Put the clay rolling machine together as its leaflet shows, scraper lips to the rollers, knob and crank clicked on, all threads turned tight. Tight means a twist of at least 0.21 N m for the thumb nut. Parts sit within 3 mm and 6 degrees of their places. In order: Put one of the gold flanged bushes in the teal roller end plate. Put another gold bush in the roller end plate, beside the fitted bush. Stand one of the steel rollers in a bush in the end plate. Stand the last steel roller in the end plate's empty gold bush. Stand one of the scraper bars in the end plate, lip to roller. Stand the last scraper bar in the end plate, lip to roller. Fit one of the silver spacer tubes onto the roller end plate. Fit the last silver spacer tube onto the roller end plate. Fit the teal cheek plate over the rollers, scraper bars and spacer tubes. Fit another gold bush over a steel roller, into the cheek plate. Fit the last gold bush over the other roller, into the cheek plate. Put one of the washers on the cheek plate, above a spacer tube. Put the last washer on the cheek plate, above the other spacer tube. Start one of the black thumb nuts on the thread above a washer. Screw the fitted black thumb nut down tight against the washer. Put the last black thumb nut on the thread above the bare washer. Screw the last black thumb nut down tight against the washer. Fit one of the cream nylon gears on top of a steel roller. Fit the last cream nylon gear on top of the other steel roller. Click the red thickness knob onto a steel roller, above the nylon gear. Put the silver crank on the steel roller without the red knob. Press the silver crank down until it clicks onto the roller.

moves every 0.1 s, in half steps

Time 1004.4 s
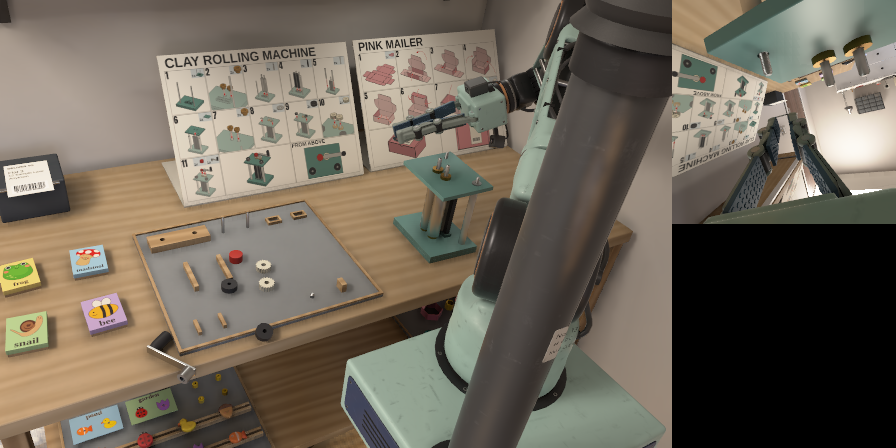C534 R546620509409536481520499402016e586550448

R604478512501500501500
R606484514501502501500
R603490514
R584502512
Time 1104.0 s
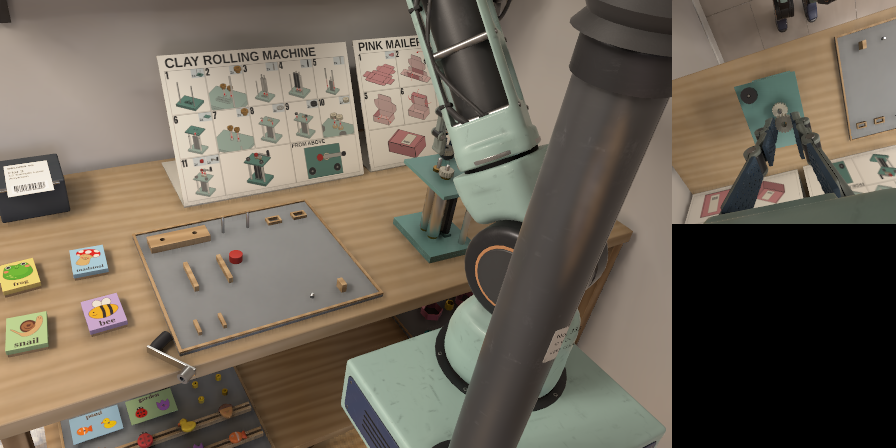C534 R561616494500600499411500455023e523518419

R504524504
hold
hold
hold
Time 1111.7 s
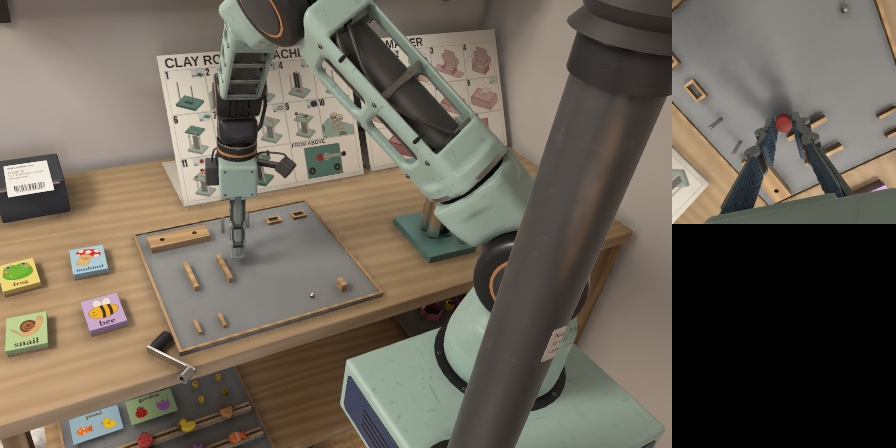C534 R471658466501600501518501402023e493531401

R567424514500534500500
R583428519499538499500
R590434520499538499500e534464493
R594442522499536499500e531470495
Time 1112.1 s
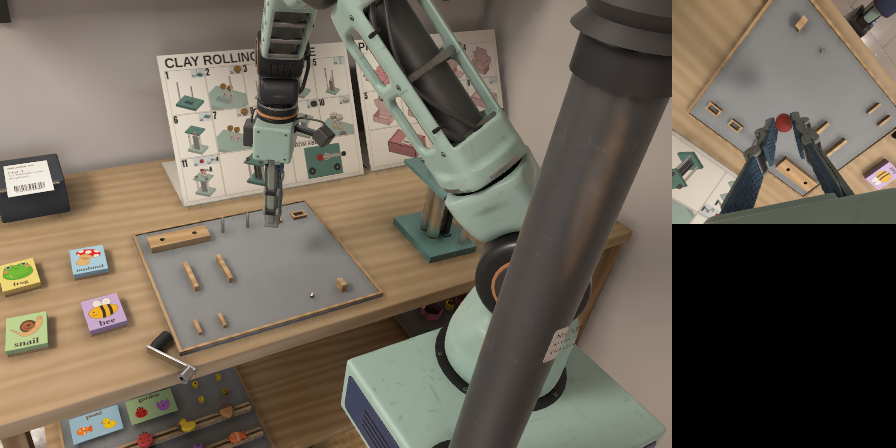C534 R487642470500600501491501400023e501521398

R597446522499538499500
R597450522499538499500
R598452523499538499500
R600456525499538499500
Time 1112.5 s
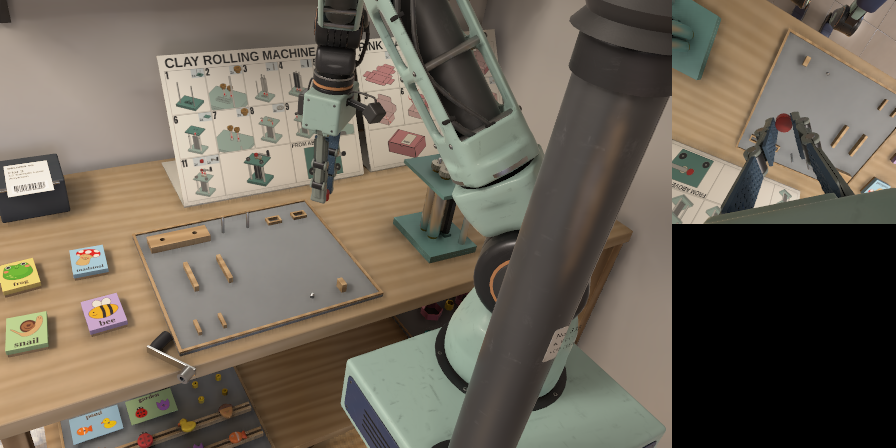C534 R509631474500600500463501407023e509515399

R600458525499538499500
R597460525499536499500
R598460526501536499500
R600464525501538499500
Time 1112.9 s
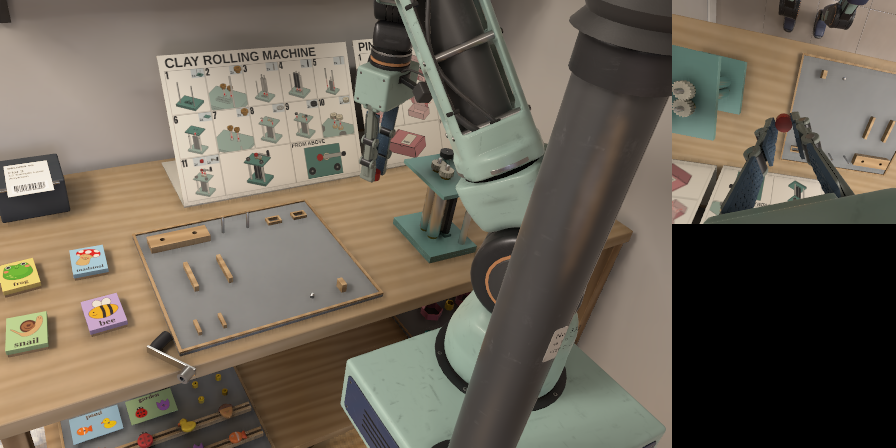C534 R530622479501600500439500421023e516512402

R601466526499538499500
R601470529499538499500
R599476528500536500500
R594486525501534499500
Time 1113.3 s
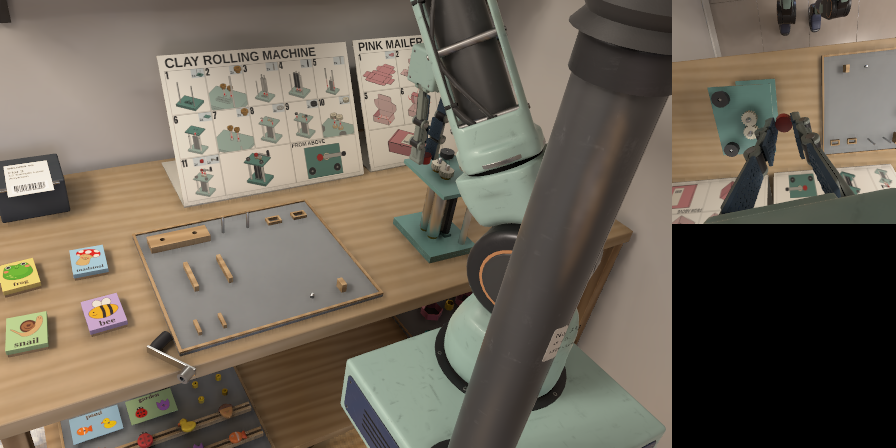C534 R552615485500600499419500442023e521513409

R581498523501530499500
R552518517500522497500
R525532509499510499500
R506524503501504499500
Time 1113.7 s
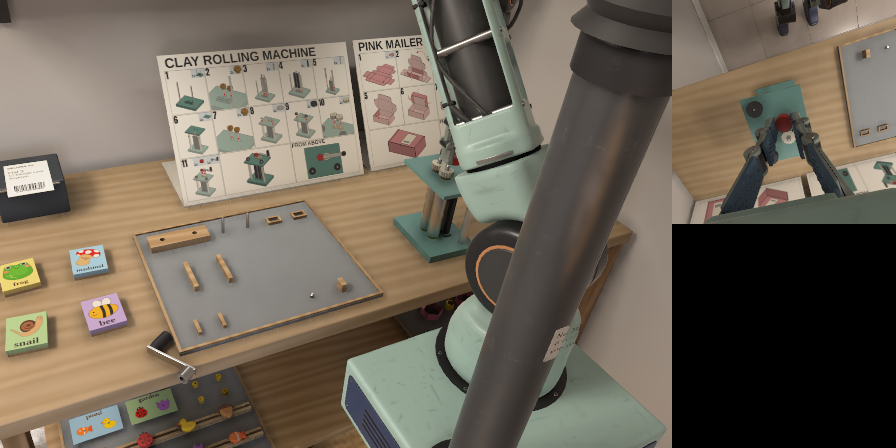C534 R564618489501600499410500456023e524517417

R500508500
hold
hold
hold
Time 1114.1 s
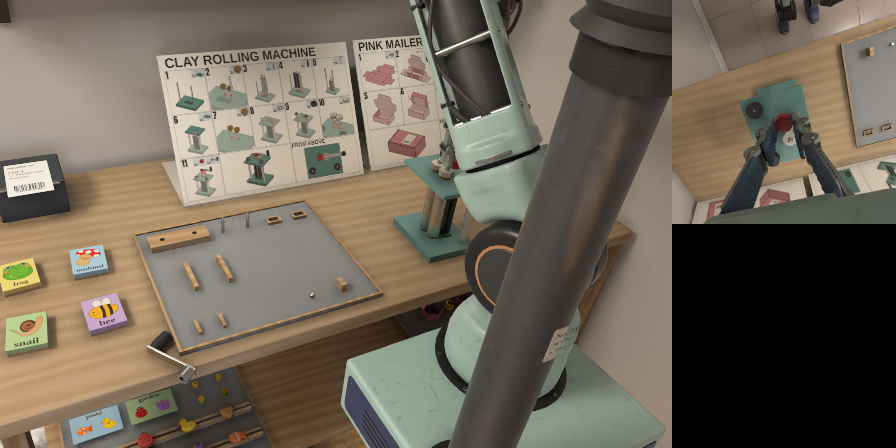C534 R565619489501600500410501456023e523517417

hold
hold
R494500511
R488502522
R491502519
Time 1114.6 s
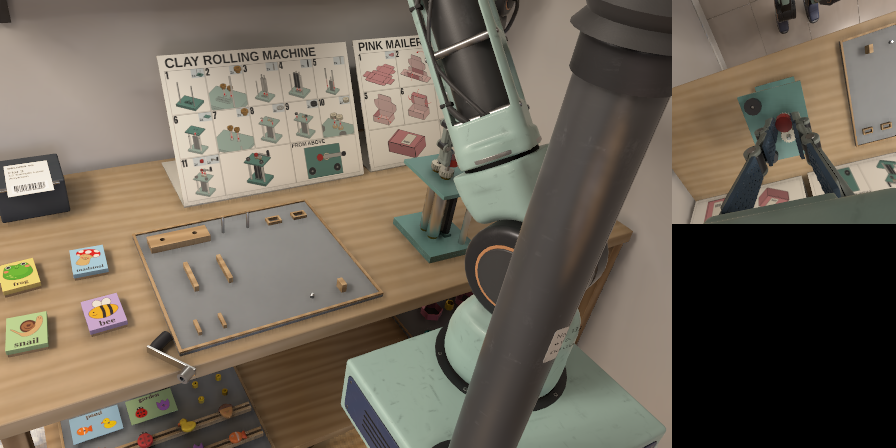C534 R563619491501600500410501456023e523518419

R495502510
R500504503e494506503
R501506501
R500508500
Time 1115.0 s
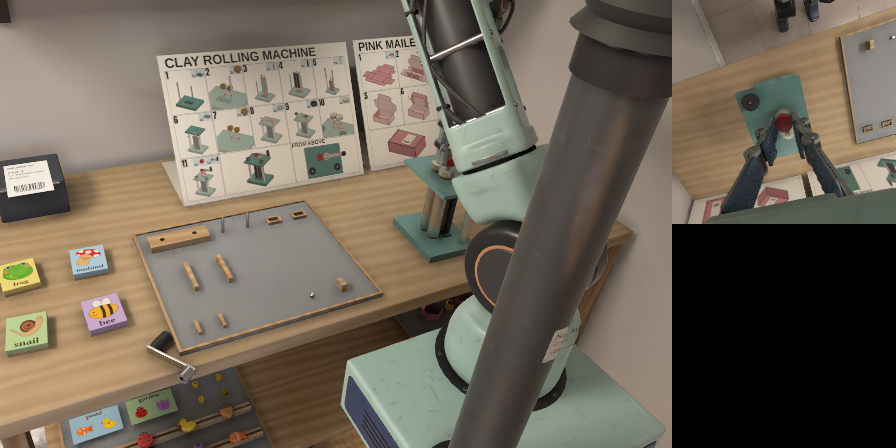C534 R563620492501600500410501456023e522519420

R500508500
R500508500
R500508500
R500508500
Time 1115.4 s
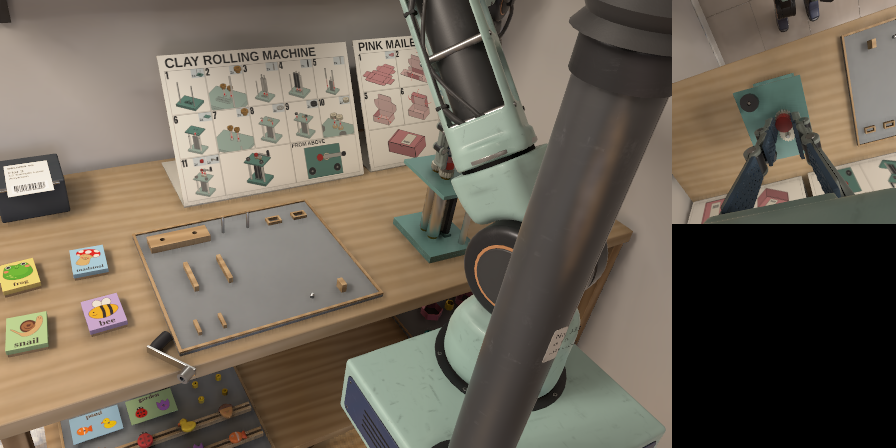C534 R563622492501600500410501456023e522520421

R500508500
hold
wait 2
R500504500
R499508501
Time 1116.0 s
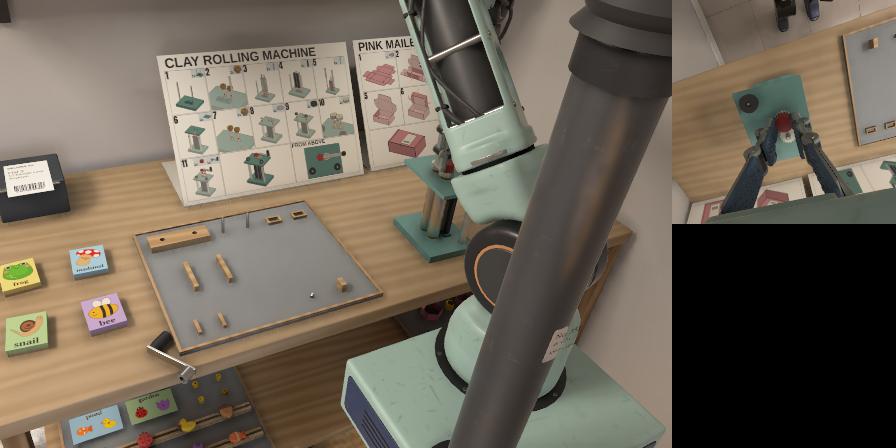C534 R563623492501600500410501456023e522520421

R499512501
R499516501
R499520501
R499522501
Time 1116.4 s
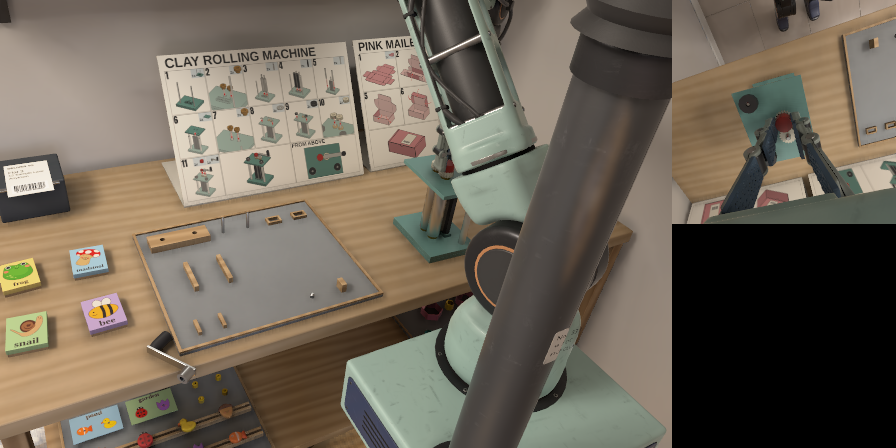C534 R563623492501600500410501456023e522521421

R499522501
hold
hold
R499516501
R499508501
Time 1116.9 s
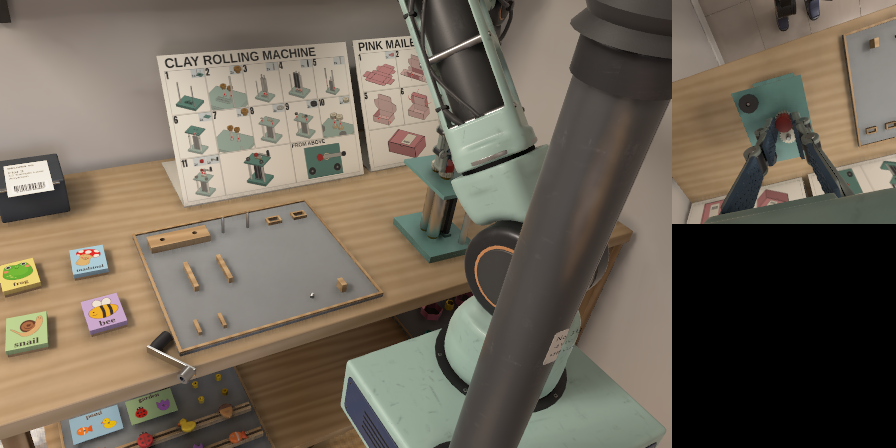C534 R563623492501600500410501456023e522521421

R499504501
R499500501
R499496501
R499494501
